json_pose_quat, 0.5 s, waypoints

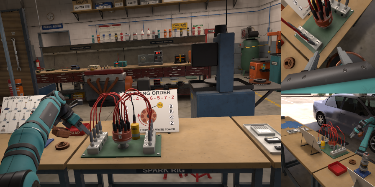R 292 20 192, 52 -23 -82, -41 -91 0, 60. Base. Camera -539 -661 598, 90 38 -22, 37 -92 -7
{"arm": {"position": [0.292, 0.020, 0.192], "rotation": [0.062, 0.933, -0.198, 0.294], "gripper": 0.060}, "base": [0.000, 0.000, 0.000]}

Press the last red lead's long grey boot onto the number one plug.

{"arm": {"position": [0.292, 0.021, 0.191]}}
